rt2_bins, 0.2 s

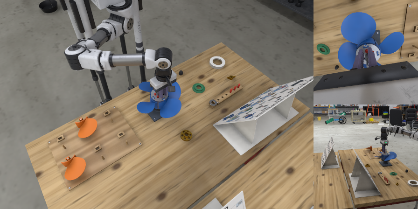R 681 -45 154, 0 1 -100, 2 -100 -1, 14. Base. Camera 1177 -411 952, -48 32 -82, 57 82 -1

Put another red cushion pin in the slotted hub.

0 135 151 135 128 128 128 223 128 128 128
